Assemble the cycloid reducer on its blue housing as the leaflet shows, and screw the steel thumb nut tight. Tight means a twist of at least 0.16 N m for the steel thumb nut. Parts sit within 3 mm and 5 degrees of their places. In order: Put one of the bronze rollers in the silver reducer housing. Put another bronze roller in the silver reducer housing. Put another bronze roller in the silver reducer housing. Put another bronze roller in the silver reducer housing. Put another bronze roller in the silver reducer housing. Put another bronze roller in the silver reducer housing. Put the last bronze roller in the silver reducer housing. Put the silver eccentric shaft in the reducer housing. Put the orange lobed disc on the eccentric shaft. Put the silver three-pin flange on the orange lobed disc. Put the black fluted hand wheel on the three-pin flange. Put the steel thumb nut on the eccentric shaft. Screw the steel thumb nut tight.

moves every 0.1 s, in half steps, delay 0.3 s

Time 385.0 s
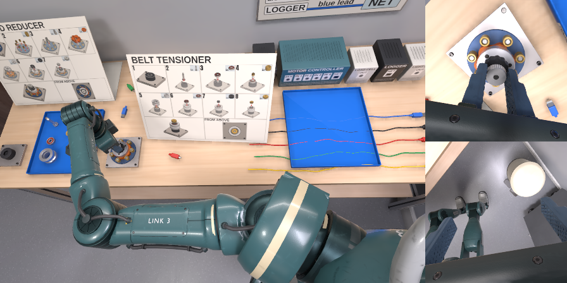C566 R680633257500600500585500448110e671562184 L400681326500600500446500584024e434615261

L502500501498612499500
L502500501498612499500e499496504
L502500501498586499500
L502500501498542499500
hold
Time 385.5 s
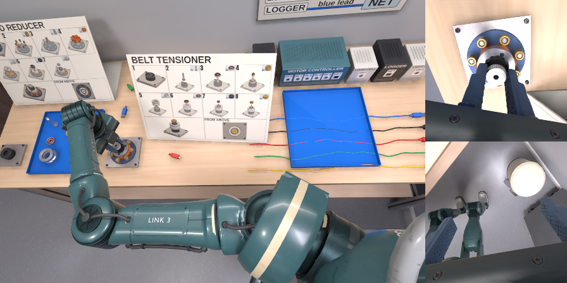C566 R679633257500600500585500448110e671563184 L400681326500600500545500589024e434614261

hold
L500500500500500500510
L502500501500500500508
hold
hold
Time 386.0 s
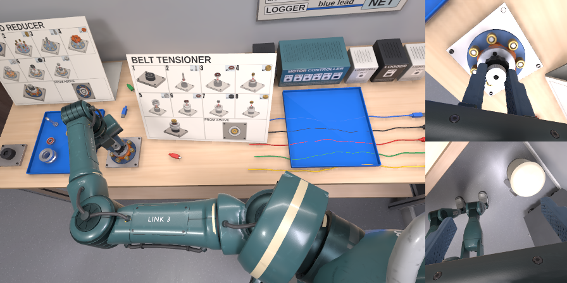C566 R679633257500600500585500448110e671563184 L400681326500600500576500565024e434613261

L499500497500490500500
L499500497500452500500e499504502
L500500500500412500500
L500500500500394500500e500504500
L500500500500390500500
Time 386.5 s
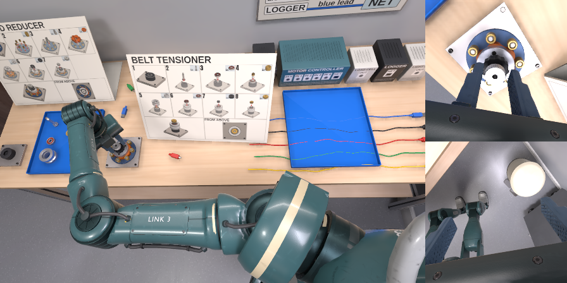C566 R680633257500600500585500448110e671563184 L400681326500600500575500567032e434613261

L500498500500390500500e503510499
L500500500500388500500
L500502500500390500500
L500500500500388500500e501504498
L499498502502390501500
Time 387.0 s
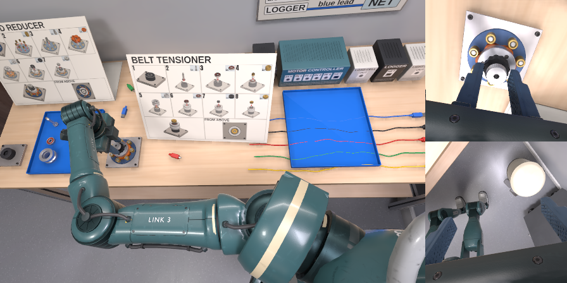C566 R680633257500600501585500448110e671562184 L400680326500600500480500598032e434615261

L500500500502388501500e502510494
L500500500500388500500
L500500500500390500500e500506500
L500500500499392502500
L500500500500388500500e499504502
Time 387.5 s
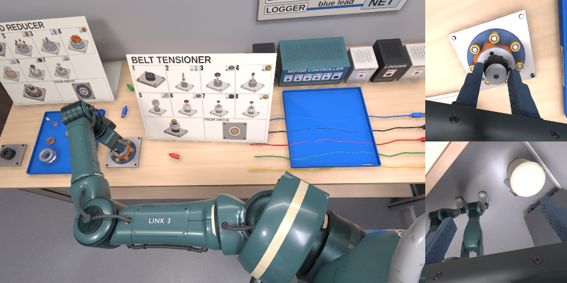C566 R680633257500600501585500448110e671562184 L400680326500600500409500541032e434616260

L500500500500388500500e502508501
L500500500500390500500
L500500500500390500500e500504500
L500500500500388500500
L500500500500390500500e503510499
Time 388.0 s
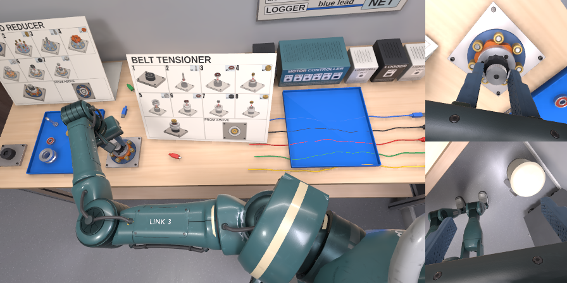C566 R680633257500600501585500448110e671563184 L400680327500600500418500442032e434617261

L500500500500390500500
L500502500500388500500e501510503
L501500498499398502500
L501500498500436500500
L500500500
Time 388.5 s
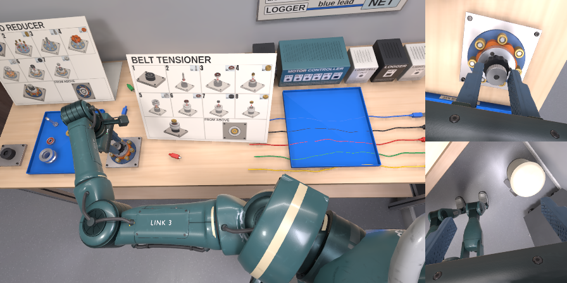C566 R680633257500600501585500448110e671563184 L400680327500600500509500400032e435619261

hold
L500500500500500500468
hold
hold
hold
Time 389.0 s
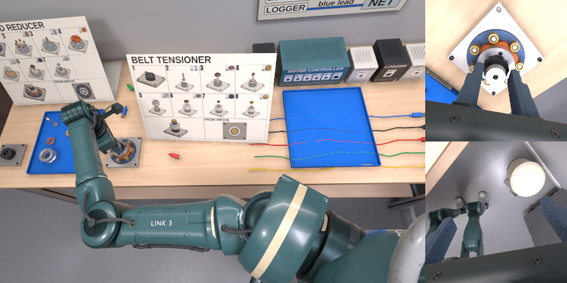C566 R680633257500600500585500448110e671563184 L400681326500600500555500417032e435620260

L500500500500508500500
L500500500500548500500e499500502
L500500500500588500500
L500500500500606500500e500498500
L500500500499610502500
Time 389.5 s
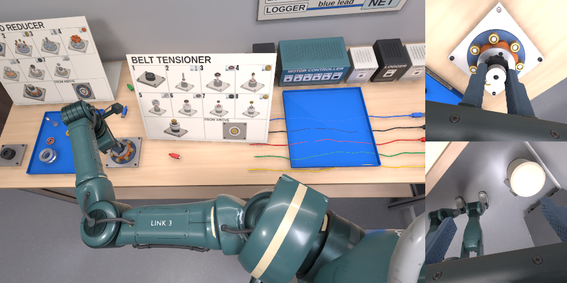C566 R680633257500600500585500448110e671563184 L400681327500600500554500416025e435620260

L500500500500612500500e497492501
L500500500500612500500
L500500500500612500500e501498498
L500500500500610500500
L500500500500610500500
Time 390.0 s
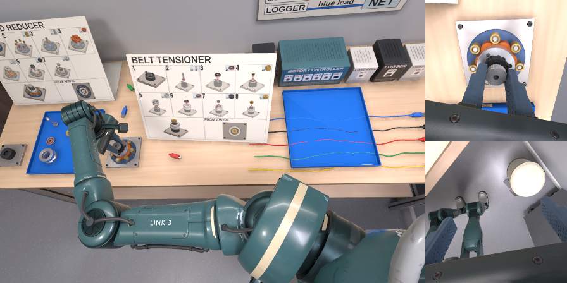C566 R680633257500600500585500448110e671563184 L400681326500600500463500407025e434618260

L500500500500610500500e500498500
L500500500500612500500
L500500500500610500500
L502500501499610502500e497494501
L502500501500610500500
